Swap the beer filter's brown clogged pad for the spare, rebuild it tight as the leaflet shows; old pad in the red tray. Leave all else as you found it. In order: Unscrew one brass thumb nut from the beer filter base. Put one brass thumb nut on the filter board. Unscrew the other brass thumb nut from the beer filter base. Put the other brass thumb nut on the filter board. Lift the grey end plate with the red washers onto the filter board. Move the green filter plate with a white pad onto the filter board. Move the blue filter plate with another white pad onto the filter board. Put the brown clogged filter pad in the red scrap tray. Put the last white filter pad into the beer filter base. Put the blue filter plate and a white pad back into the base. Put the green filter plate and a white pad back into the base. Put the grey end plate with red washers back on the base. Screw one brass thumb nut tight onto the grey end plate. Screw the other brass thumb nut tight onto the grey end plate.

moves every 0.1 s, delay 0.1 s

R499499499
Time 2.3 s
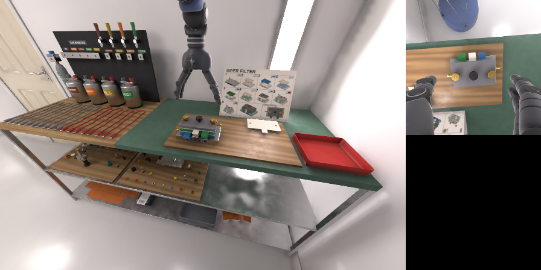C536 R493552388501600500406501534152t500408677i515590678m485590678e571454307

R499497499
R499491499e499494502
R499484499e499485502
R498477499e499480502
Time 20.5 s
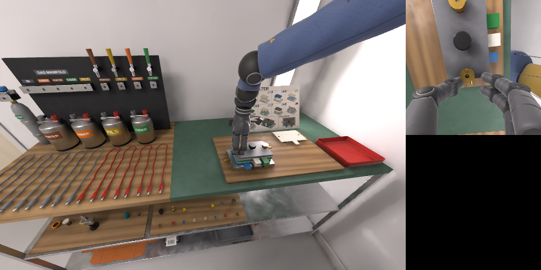C536 R535605366500600500497500400032t500471677i515525678m485525678e607461301

R511499478t500504499
R522499486t500502499e519498486
R529499495
R528500508t500494501
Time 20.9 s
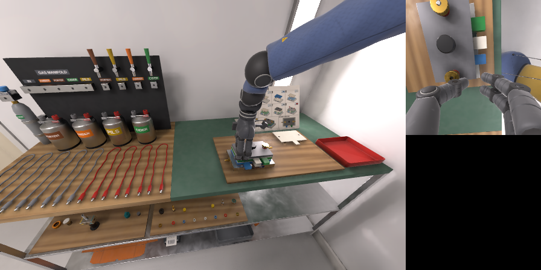C536 R541605361499600500498500400023t500480674i515525678m485525678e612460298

R522501518t500492502
R504500522t500492502
R486499521
R475498512t500499501e479501515
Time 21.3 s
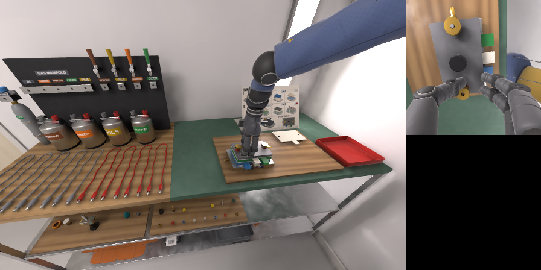C536 R545605369499600500497500400032t500471677i515525678m485525678e612462299

R471498502t500502500
R472498490t500504500
R478499481t500506499
R495499477t500505499
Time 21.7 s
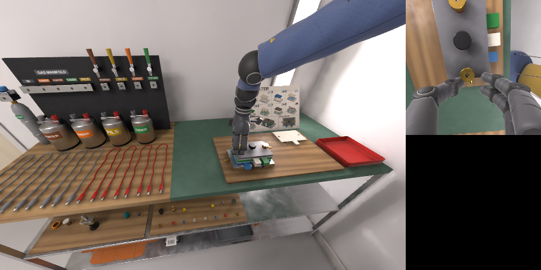C536 R536605368500600500497500400032t500470677i515525678m485525678e607462302

R512499478
R523499486t500500499e519498486
R528500496t500497500
R526500508t500493502
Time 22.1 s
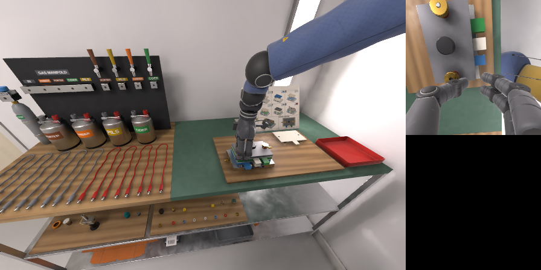C536 R541605361500600500497500400023t500480674i515525678m485525678e612460298

R520500518t500492503
R503500522t500491503
R486499521t500496501
R477498513t500500499e480502515
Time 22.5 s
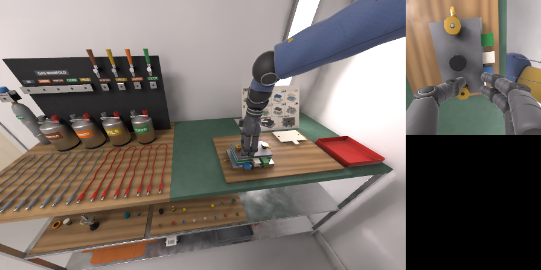C536 R546605368499600500497500400032t500471677i515525678m485525678e614462297

R477498506t500502499
R489497504t500504499
R502497506t500504499
R505498505t500504500
